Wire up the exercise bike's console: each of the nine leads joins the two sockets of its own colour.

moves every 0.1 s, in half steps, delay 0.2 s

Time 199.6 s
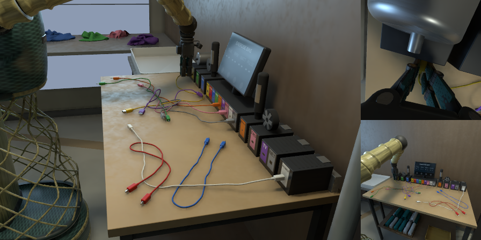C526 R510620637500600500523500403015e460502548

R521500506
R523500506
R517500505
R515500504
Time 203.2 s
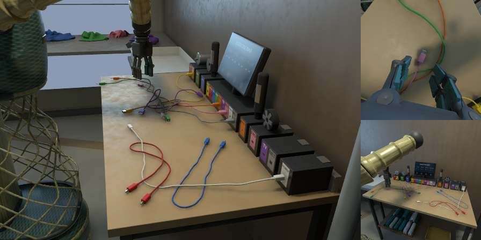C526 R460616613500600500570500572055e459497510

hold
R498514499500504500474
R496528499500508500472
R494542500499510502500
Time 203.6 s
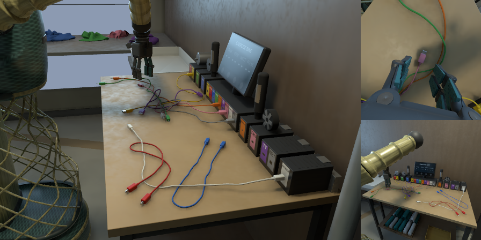C526 R459617613500600500571500571051e459498510

R496548501500508500500e511526515
R496540499500506500500e509526513
R498526499e506516508
R499510502e503506505
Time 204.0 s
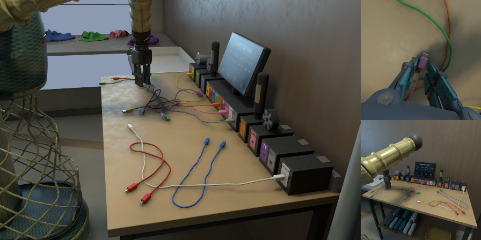C526 R458626613500600500575500566027e461502513

Re501504502
R498504501500500500473
hold
R498504499
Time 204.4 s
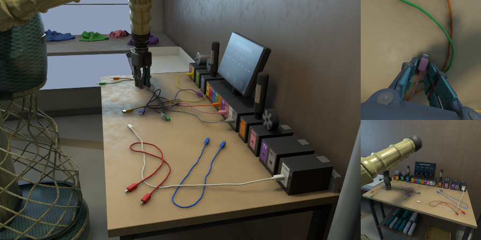C526 R458627613500600500575500566025e461502514

hold
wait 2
R500492500
R502476501
R509448504e489476487
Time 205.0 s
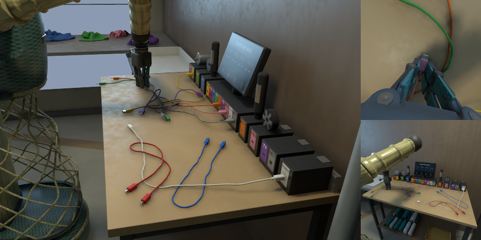C526 R458627613500600500575500566016e461502514

R514426508500504500500e486468484
R530420512500512500500e486468490
R544430520500522500500e489472501
R554466524499528502500e498490514
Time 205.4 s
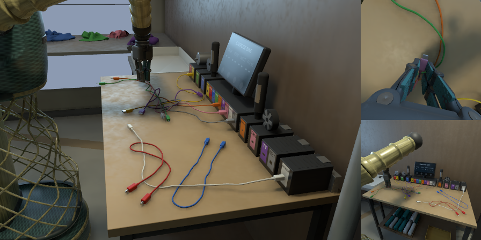C526 R461615614500600500577500564016e459496510

R556502525500530500500e506508526
R552544522500524500500e514530533
R543572519500516500500e520546536
R528576513501508498500e519548530
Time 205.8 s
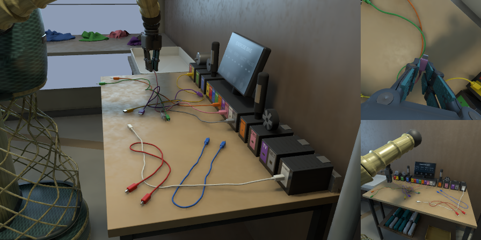C526 R472610619499600500588501547016e460497515

R514564508
R505544503501500498500
R500526500500500500511
R500512500
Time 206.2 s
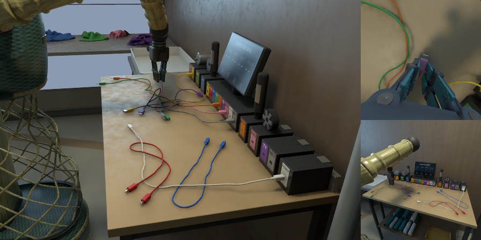C526 R478625621499600500591501542016e463505520

hold
hold
hold
hold
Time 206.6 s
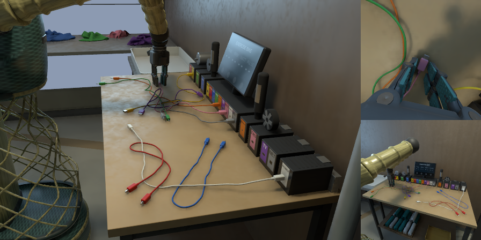C526 R478627621499600500591501542027e463506521

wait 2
R500482500
R500464500501502498500e493478488
R502440494501506498500e489468480
R500428484500516500503e484460473
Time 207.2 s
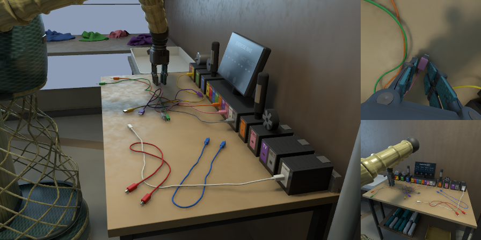C526 R478623621500600500591500542027e462504520

R503440464499540502500e481454462
R504466443500562500503e479456455
R506480427500578500500e476460448
R506486421498584501503e475460446
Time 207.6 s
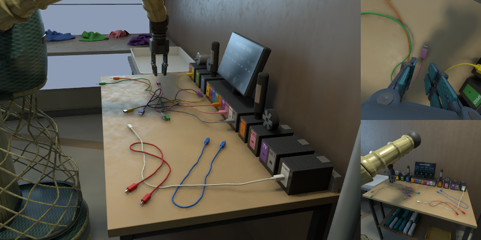C526 R479611614500600500599500515033e458494512

R508488421498586501500e476464450
R507494423500586500500e473464452
R506496423500584500503e472464456
R506494421498584499506e470464457
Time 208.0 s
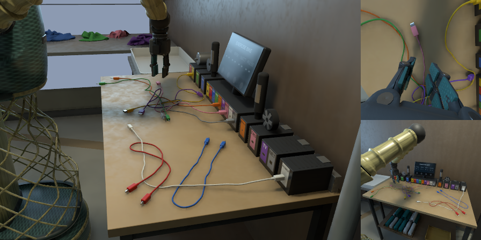C526 R480609597500600500588500453036e453486500

R506494423498586499500e469464459
R507494423498586499500e469466461
R507494423500586500500e468464465
R506496421500586500505e467466467
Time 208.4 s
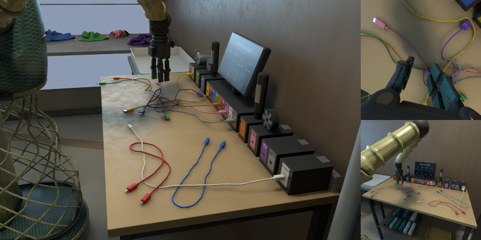C526 R482608580500600500543500410042e446479491

R506496421498586501500e467466469
R506494421498584501503e466468473
R507496423498584499500e467468477
R507500423498586499500e468468481
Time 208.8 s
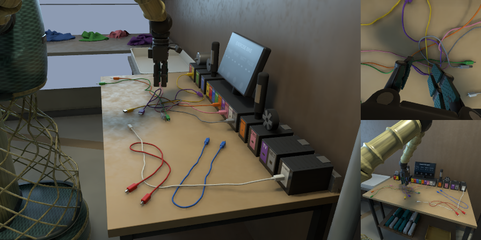C526 R483607562500600500479500402050e438471483

R506502423500586500503e471470486
R506504423500584500505e472470489
R506508421498582499500e477476494
R507518425498576499500e484484498
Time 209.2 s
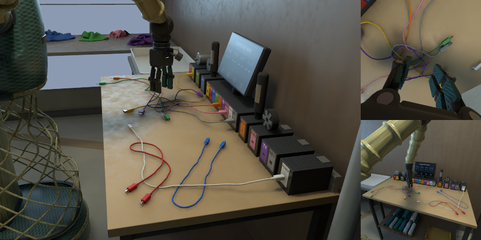C526 R484608545500600501425501434055e432465479

R506532444498550499500e499498502
R503540464498526499500
R501532482
R500516494
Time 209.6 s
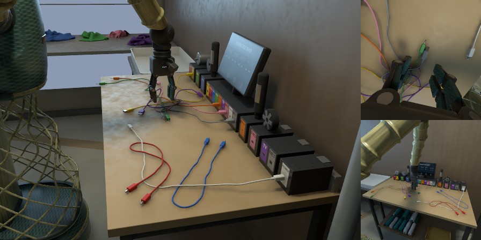C526 R485614533500600500405500469055e431464479

hold
hold
hold
hold
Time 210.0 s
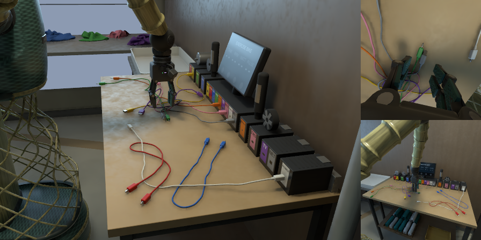C526 R485616532500600500405500470055e432465480

R513508497504502486475
R526518494509504473500
R524518496510506468500e499466566
R517516496508506469500e502456610
R508514500506504477500e507458648
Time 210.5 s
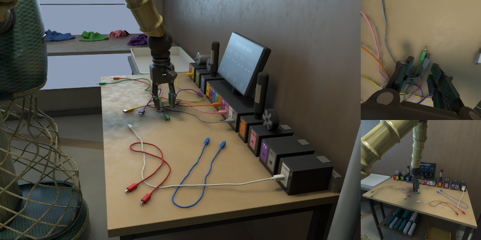C526 R489618531513599504405513472030e432461487

R499512502504502486500e508468667
R500508500503500490500e506480675
R502500499502500492500e500492676
R504498499502502492500e498504659
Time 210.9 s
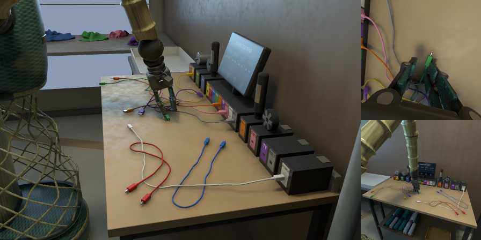C526 R490621530527596507407528475030e433454519

R501502502502502492500e499512622
R502504501502502492500e501518593
R503502497502500492500
R505504497504502486500
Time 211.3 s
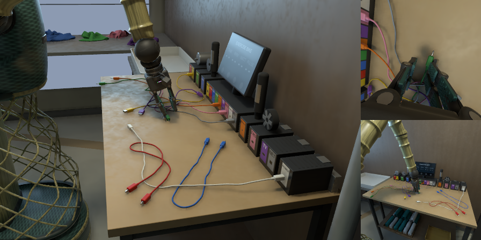C526 R491621530533594509409534477030e433455545

R506506500506504477500e504542602
R507506498505504474500e509540577
R503510497502502484500e511524528
R499512496e510508494
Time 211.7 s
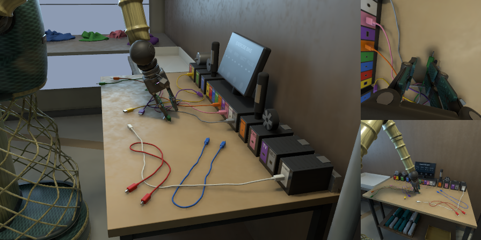C526 R492621530545589511414546480030e433462562

R493510496e507500481
R488510497e507500479
R483512495e506500483
R473512493e505502489
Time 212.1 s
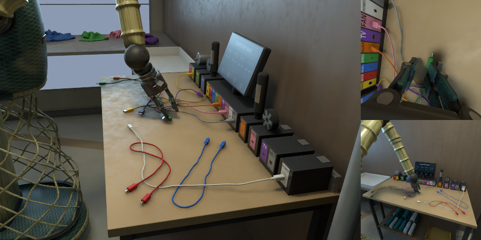C526 R492622529549586511416550481029e434462560

R463510492
R464500495498500508512
R478486498494498521500
R494476500495498528521e476438384
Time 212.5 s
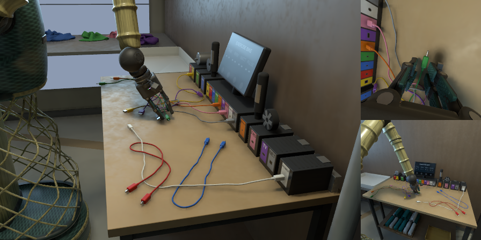C526 R486624528548587511415550480028e434461559

R498476499496498524500e479448381
R498482501495498517500e486466387
R497486503494498515500e489478367
R497486503496498514512e488488338
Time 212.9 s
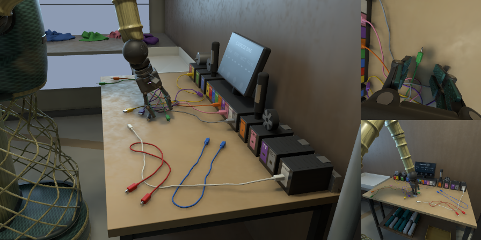C526 R484620528533594508409534478055e430451537

R496488499496498514500e489504326
R494488498495498517500e491520328
R493490502495498519500e495530360
R490490506495498519513
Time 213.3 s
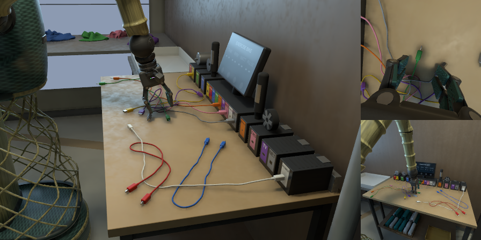C526 R483617528523597505406523475067e428451503

R484494506493498525500
R481498508492498529500
R489500503497498520500
hold
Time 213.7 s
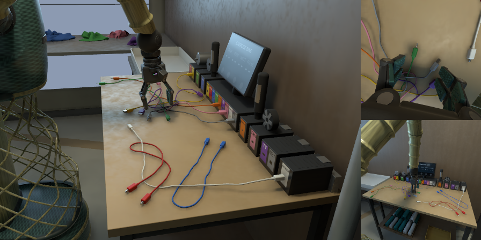C526 R480616529505600501404506473080e429459485

hold
hold
hold
R500502500
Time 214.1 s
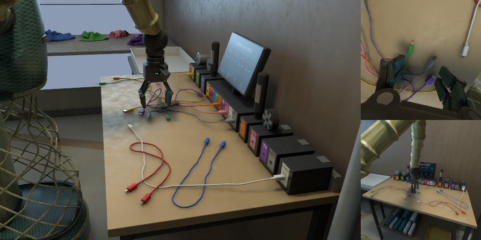C526 R479616530500600500404500472080e429460483

R500502500
hold
hold
R494504492500508500460e498498499
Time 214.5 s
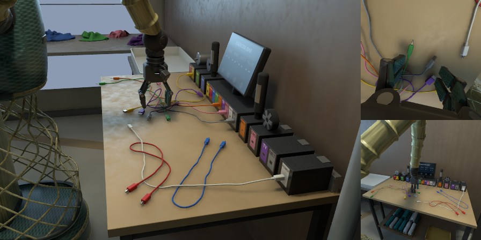C526 R479616529500600500404500473080e429460483

R487508480500520500460e495494503
R477514467498532499460e494488509
R473520460498540499462
R479532470500530500500
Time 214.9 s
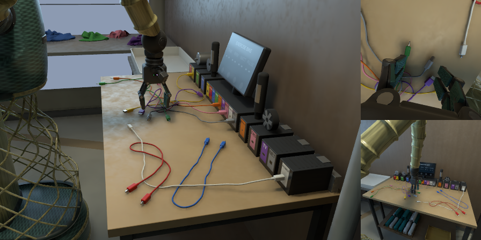C526 R477617526500600500402500482055e428459484

R489542485500516500500
R498538493
R500524500500502500471
R498510501
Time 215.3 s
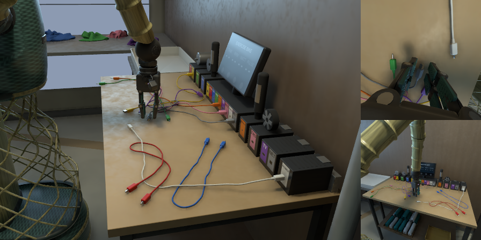C526 R474625521500600500400500501029e432461489

hold
hold
hold
hold
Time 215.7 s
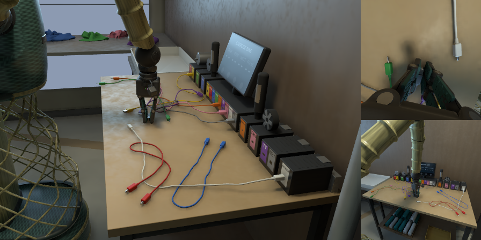C526 R473627521500600500400500502012e433461489

R500498500
hold
hold
R499484502500498500500e490492489
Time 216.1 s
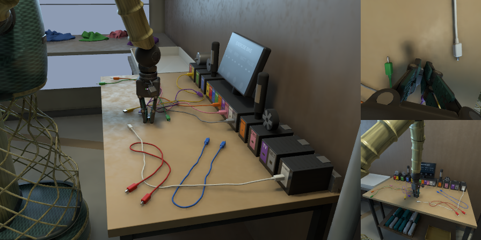C526 R474627521500600500400500501012e433461489

R503466505500492500500e479486478
R512444518500472500500e469484461
R523432533500450500500e468490448
R534432550500434500500e480504451
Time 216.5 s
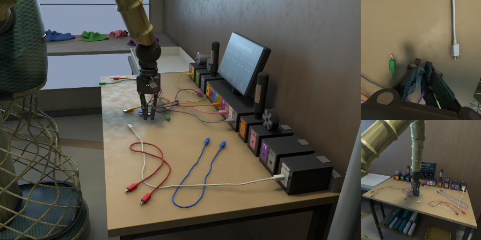C526 R475618523500600500401500487012e429459485

R545438565500426500500e497518462
R553448576500424500500e514528479
R554456580500422500500e525532492
R548464585502422501500e532534504
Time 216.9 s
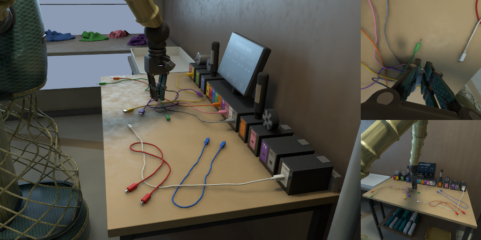C526 R484607535500600500418500442012e428462477

R543468590502422501500e537534516
R535476596500422500500e541534527
R526484600500422500500e542534538
R517490603502422501500e542534544
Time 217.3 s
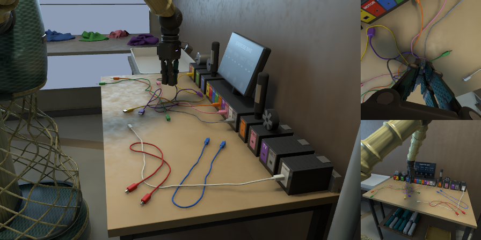C526 R494600554500600499464499407012e435469481

R510496606502422501500e542534546
R501502606502422499500e540534552
R496508604502424501500e538534553
R492510603502424501500e537536557
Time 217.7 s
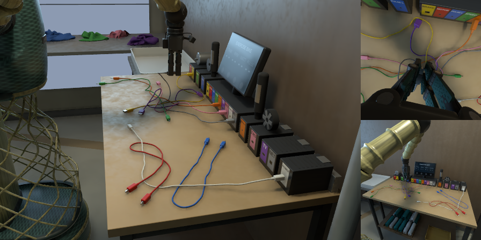C526 R496599577500600499522499402012e445476492

R487514604502422501500e536538559
R484518603502422501500e534540560
R482520603502424499500e531540562
R480522600502424499500e531544564
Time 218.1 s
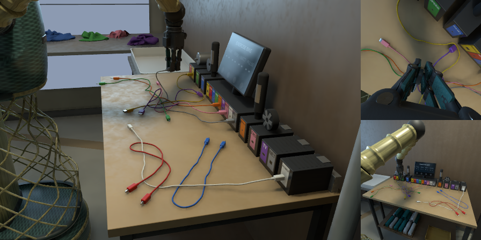C526 R494602599499600499572500431012e453484505

R478524600502422501500e528546567
R479530598500422500500e527550573
R477536595500422500500e523552570
R477548589502424501500e522556568
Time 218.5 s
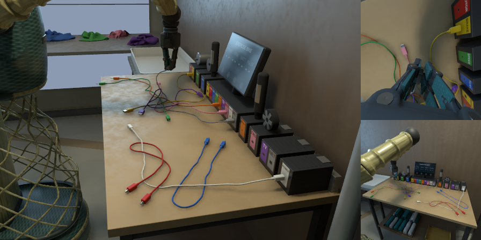C526 R490607621500600499598500482012e459494520

R477560579502428501500e519560563
R481566559502440499500e516558550
R484566539502456499500e513554536
R491550520502476499500
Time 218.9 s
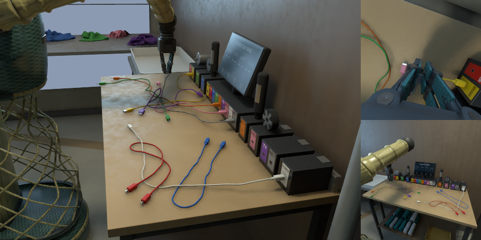C526 R485619638500600499594501534012e463507534

R496532507500492500511
R500514500500500500500
R500504500
hold
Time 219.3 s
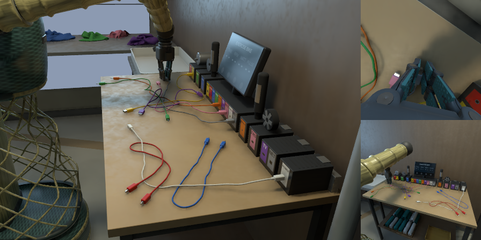C526 R484627641500600499590500544023e464513538

hold
hold
hold
hold
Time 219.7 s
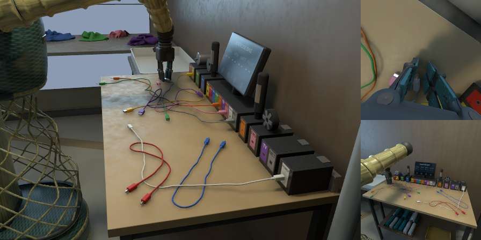C526 R484627641500600500590500544023e464512538

hold
hold
R498498499
hold
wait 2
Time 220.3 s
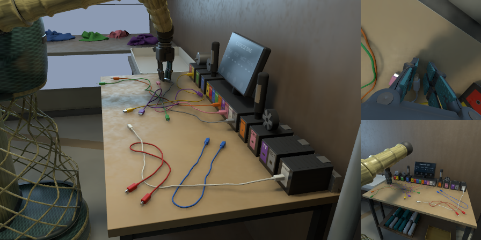C526 R484627641500600500590500544023e464512538

R500482500
R500462500
R494442500500506500500e493470486
R482434499500516500506
R457448499500540500500
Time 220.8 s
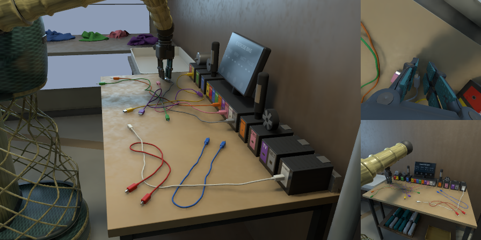C526 R484622640500600500590500543023e463508536

R430474500500562500509e480442507
R413488500500574500500e478444515
R409490499499580502505e474440522
R407492499499584502500e470438529
